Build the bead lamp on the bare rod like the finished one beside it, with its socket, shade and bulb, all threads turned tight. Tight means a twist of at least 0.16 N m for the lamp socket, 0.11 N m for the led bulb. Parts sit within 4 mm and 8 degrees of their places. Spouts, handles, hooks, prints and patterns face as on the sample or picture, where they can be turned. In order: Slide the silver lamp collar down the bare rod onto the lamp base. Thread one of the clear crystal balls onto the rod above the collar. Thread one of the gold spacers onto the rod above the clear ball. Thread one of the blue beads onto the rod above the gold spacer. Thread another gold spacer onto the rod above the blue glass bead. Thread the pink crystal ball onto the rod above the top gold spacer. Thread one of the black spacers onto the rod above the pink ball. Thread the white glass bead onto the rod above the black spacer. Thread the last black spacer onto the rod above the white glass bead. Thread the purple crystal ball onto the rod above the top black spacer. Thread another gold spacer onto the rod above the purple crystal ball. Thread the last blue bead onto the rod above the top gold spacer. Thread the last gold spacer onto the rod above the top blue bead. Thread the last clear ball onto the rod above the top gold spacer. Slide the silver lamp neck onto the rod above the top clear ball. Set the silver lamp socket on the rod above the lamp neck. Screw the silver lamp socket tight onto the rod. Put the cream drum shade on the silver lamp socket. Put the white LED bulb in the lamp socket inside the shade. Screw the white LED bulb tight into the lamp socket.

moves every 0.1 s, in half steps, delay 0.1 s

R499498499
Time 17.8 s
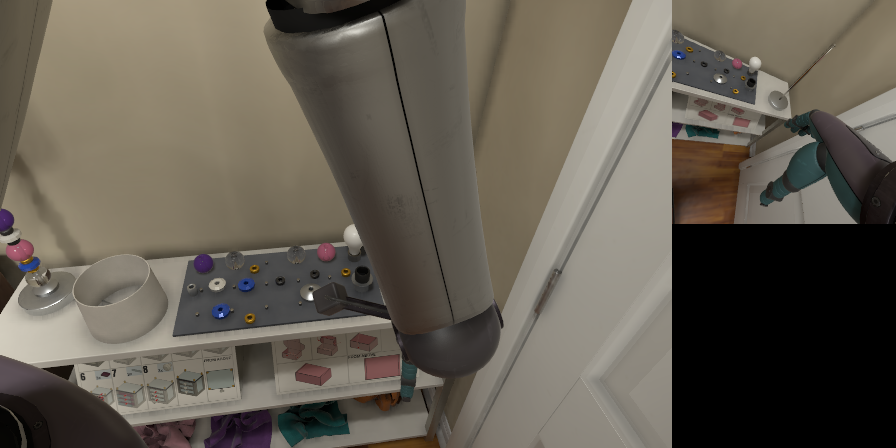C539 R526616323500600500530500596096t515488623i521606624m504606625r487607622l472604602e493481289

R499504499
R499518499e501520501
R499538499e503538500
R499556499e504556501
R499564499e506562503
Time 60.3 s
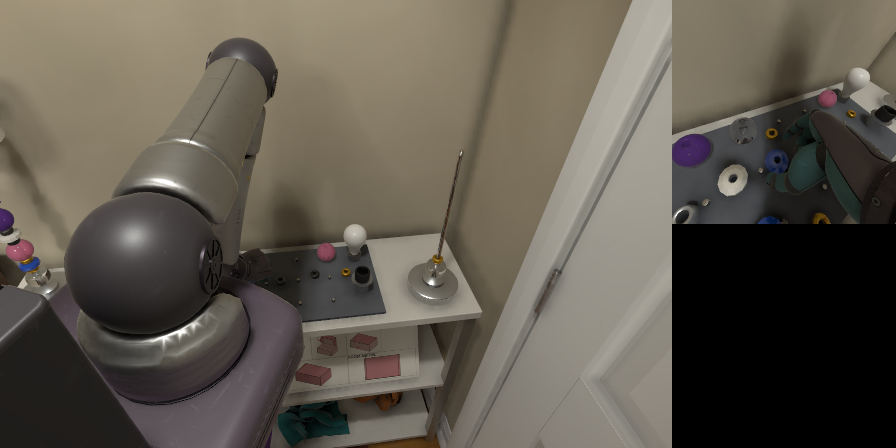C539 R445680416469591528567500574038t515511624i515583625m506543574r490541566l479539559e467552394

hold
R499516499t500503500i500497500
R497532497t501508500i501492500m500500498r500500498l500501499
R497544497t500503500i500497500m500501500r500499500l500501500
R499540496t500499500i500501500m500500501r500500501l500500501
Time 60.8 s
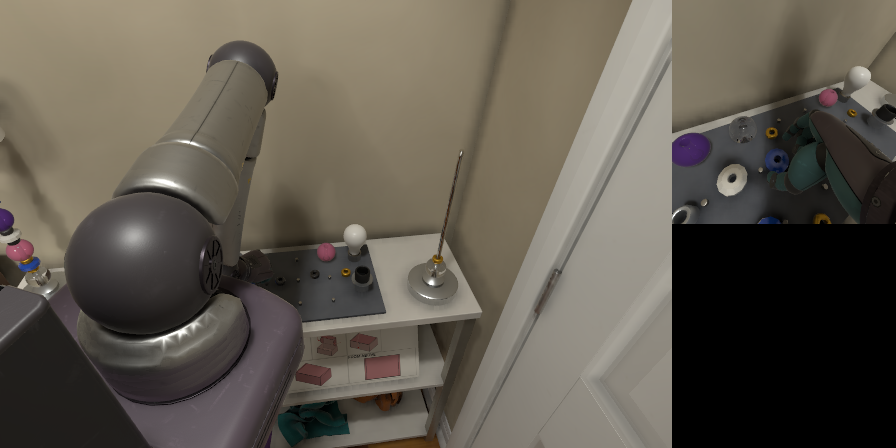C539 R445683416469591528567500574030t515515625i515578626m506543573r490541565l478539559e466556395

R500526497r500500501
hold
hold
hold
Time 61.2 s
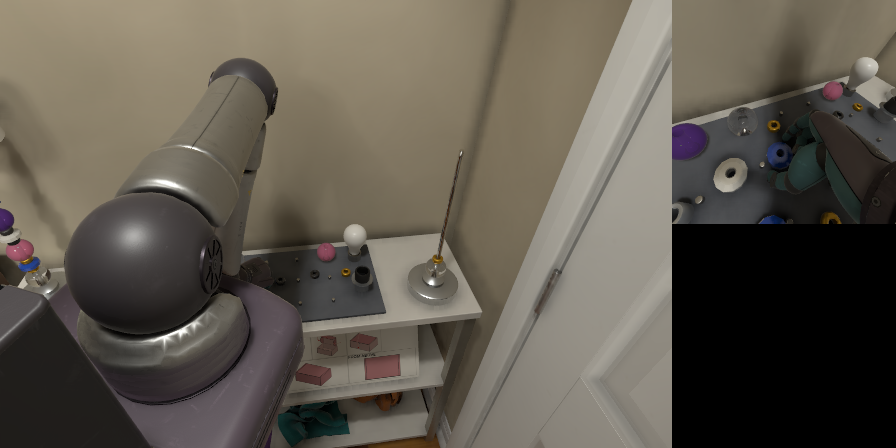C539 R445687416469591528567500574034t515513624i515580626m506543575r490540566l478539560e466559395

R501502499t500505500i500495500
R501502499500498500500
Ri500495500
Rt499505500i500495500
Ri500495500
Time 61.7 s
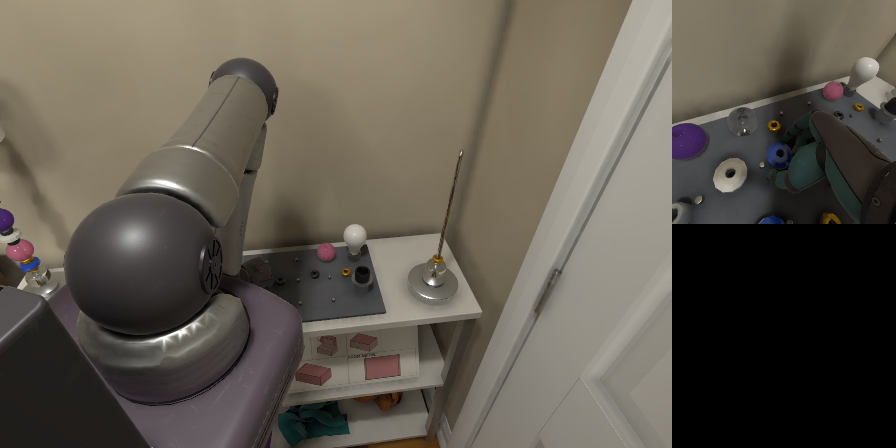C539 R445688416468591528567500574030t516516625i515577626m506543575r490540566l478539560e466559395

Rt499505500i500494500
Ri500494500
R500498497t499505500i500494500
R500478497t499506499i500493499
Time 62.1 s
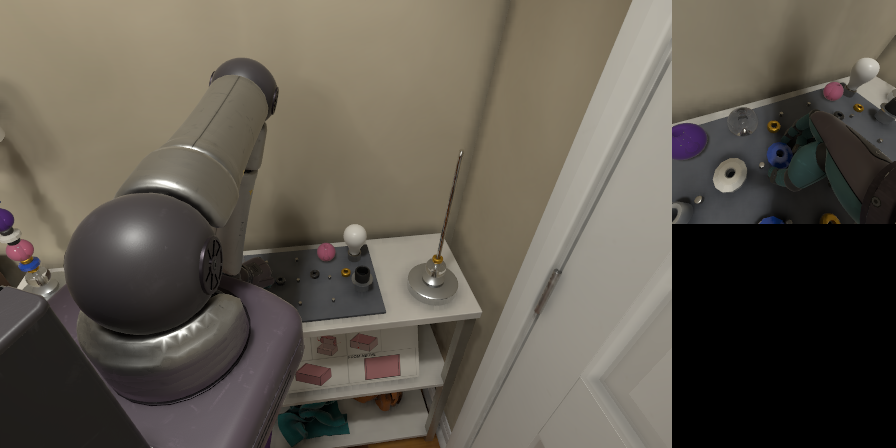C539 R445687416468591528567500575025t516518625i515573626m506543574r490540566l478539560e466559395

R503450497500502500500t499503499i500495499
R516414496500508500500t500508498i501491498m500500498r500500498l501500498
R534388494500514500500t501510498i501491498m500500497r500500497
R561380492500522500500t501509499m500500497r500500497l501500497
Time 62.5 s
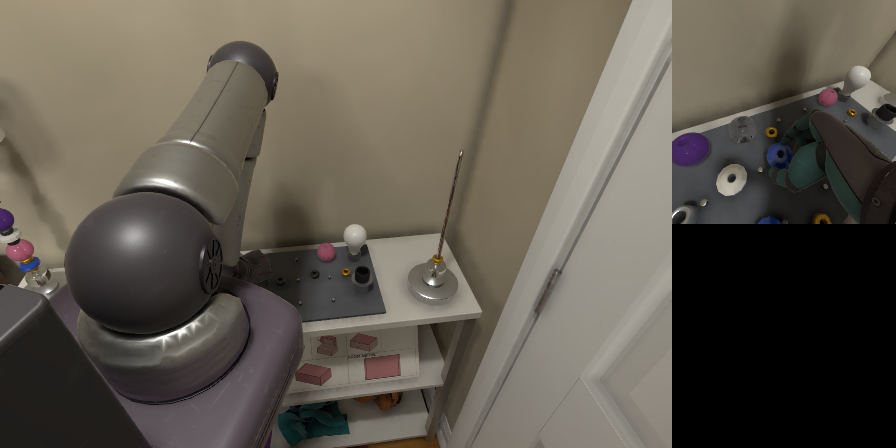C539 R446679416469591529568500573023t515519624i515571626m506543573r490540565l479539559e467553394

R582382491500530500500t501510499i501491498m500500497r500500497
R597390489500536500500t501511498i501489497m500500497r500500497l501500497
R606394489500540500500t501513498i501488498m500500497r500500497
R609398489500540500500t501515497i501487497m500500497r500500497l500500498
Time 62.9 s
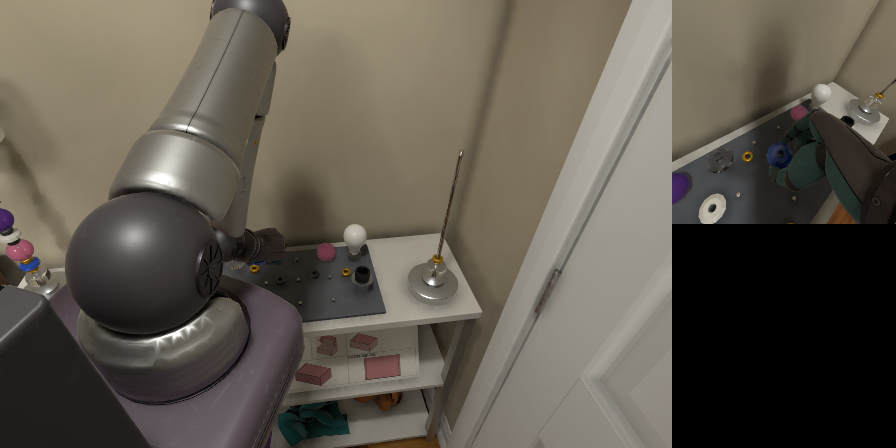C539 R459661415474591533579500561022t516519624i515570625m506543569r490540561l479539555e473534390

R610398491500540500500t501516497i502485497m500500497r500501497l500500498
R609398489500540500500m500500497l500501498
R609398489500542500500m500500497r500501498l500501498
R609398489500542500500i502485496r500501498e522400418
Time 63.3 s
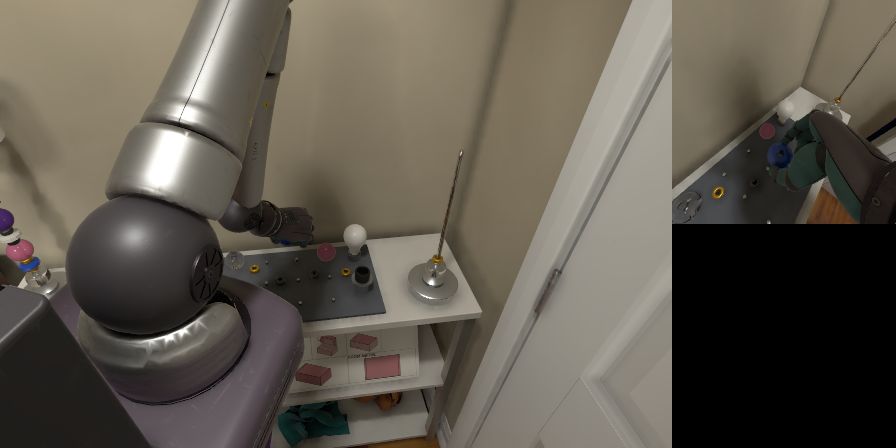C539 R476645414482591538591500542022t516520624i515570626m506543565r490541558l479540553e479516380

R610400491500542500500m500501498l500501499e513404415
R610400491500540500500
R610400491500540500500t501515497m500501499r499501499l500501499
R609398489501540499500
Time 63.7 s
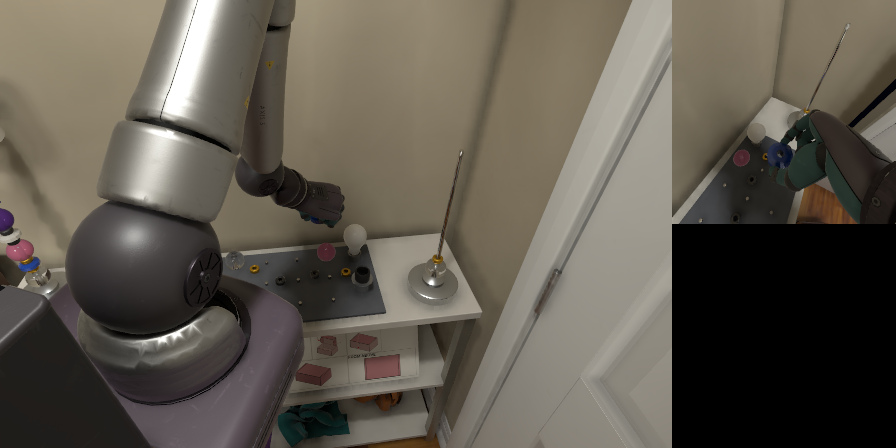C539 R496627413492591541598500518023t516520624i515570625m506544563r490542556l478541551e482497364

R610398491501540499500t501511498i501490498r500502499
R607398491500540500500t501507499i501494499r500501500
R609398492500540500500m500500501r500500501l501500501
R609398492500542500500t500507499m500500502
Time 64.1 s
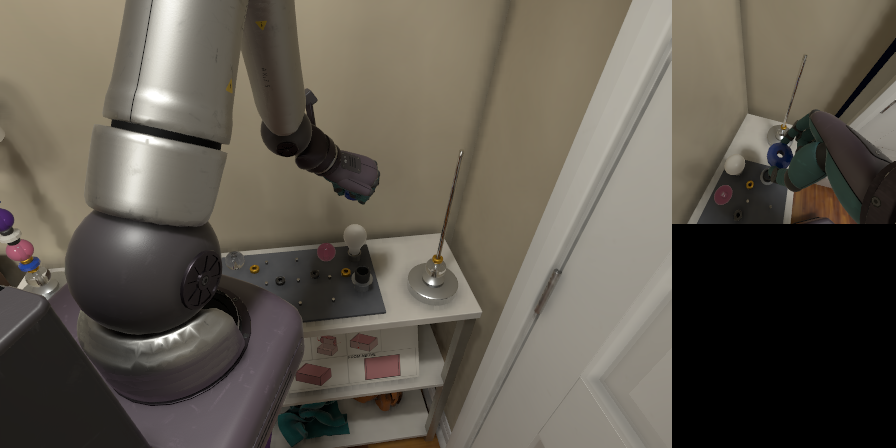C539 R512613412501591542600500498023t516519624i515571626m506545563r490543556l478541551e480489354

R609398492500542500500t500508499i501492499
R609398492500542500500t500510498i501490498
R609400492500540500500t500511498i501489497m500500499
R615410498500538500500t500513498i501487497r500501499l500500499
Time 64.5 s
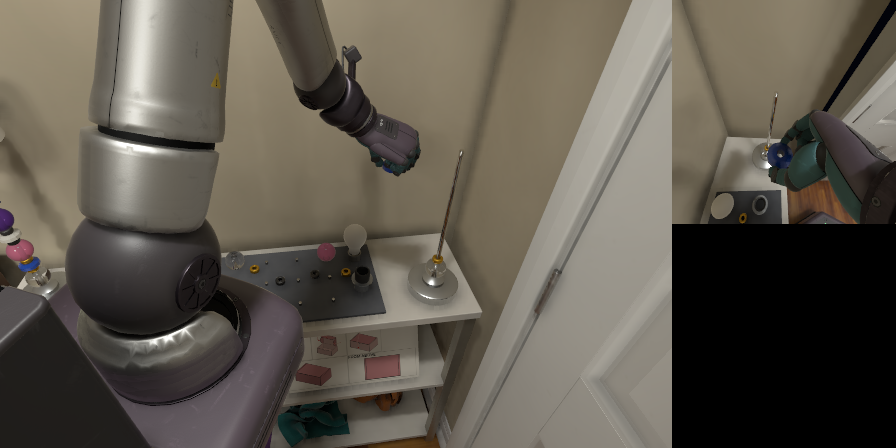C539 R532595411512591541596500473023t516520624i515571625m506545564r490542557l479541552e479482342

R620426506500536500500t501514498i502486497
R623460520500530500500t501516497i502485497m500500499
R619490533500522500500
R595514535
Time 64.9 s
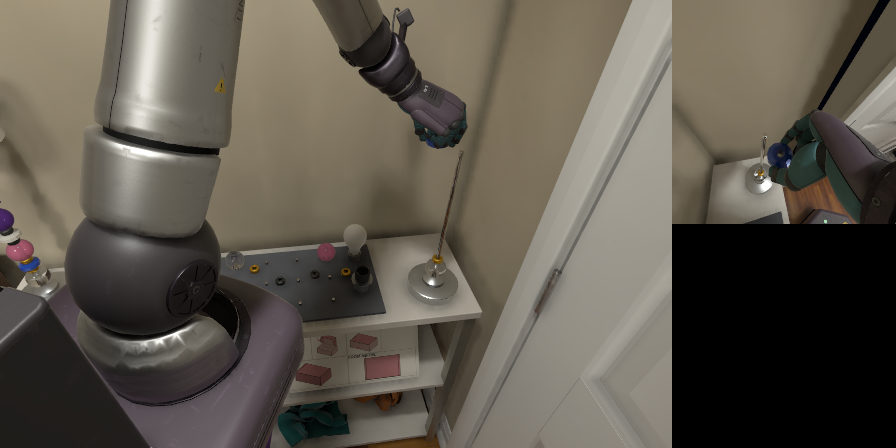C539 R549586413518591538591500458023t516520625i515570626m506545563r490543556l478541551e483483341

R570520529
R538516518t501514498i502486497
Rt500509498i501491498
Rt500507499i501493499
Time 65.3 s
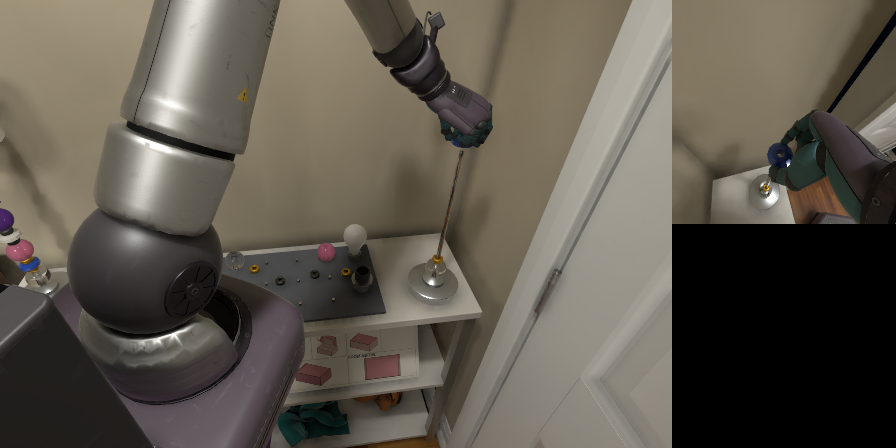C539 R560589418519591537589500455023t516520625i515570626m506545563r490543556l478541551e490488348

Rm500500501r500499501l500500501
Rm500500502
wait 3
R499500496
hold
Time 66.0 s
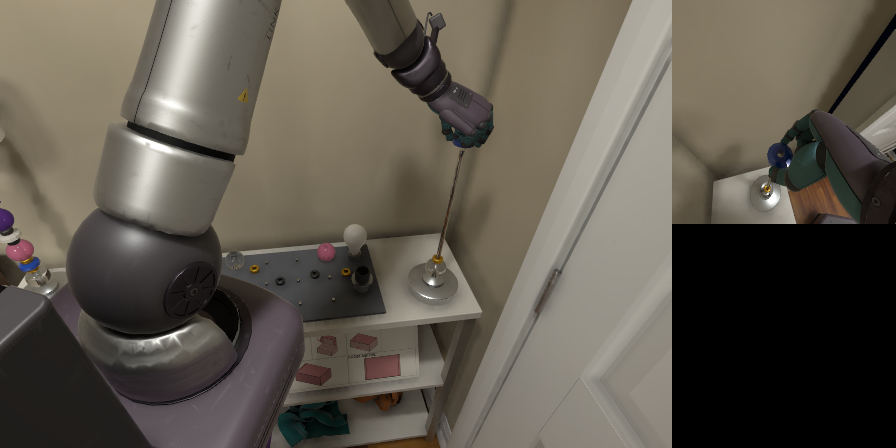C539 R560590418519591537589500455023t516519625i515571626m506545565r490542557l478541552e490489348

hold
R497498497
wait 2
R500510497
R503522497
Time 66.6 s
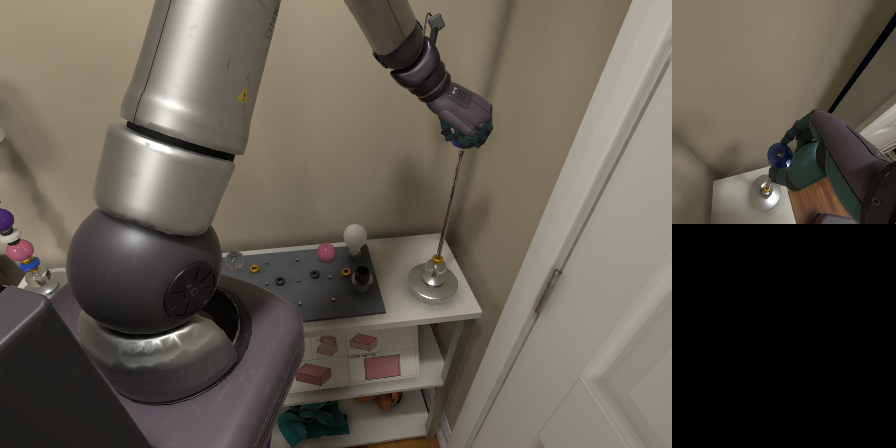C539 R560590418519591538589500455023t516519625i515571626m506545565r490542557l478541552e490489348

R501540496
R500552497
R497576497
R497600497
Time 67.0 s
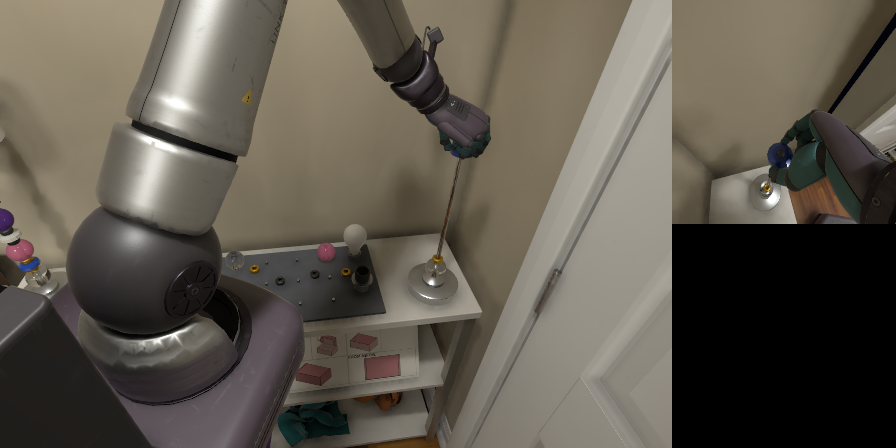C539 R560596418519591538589500455023t516519625i515571626m506545565r490542557l478541552e491491351

R497620497
R497632497t500509499i501491498
R499638496t500510498i501489497m500500499
R497640494t501512498i502488497r500501499
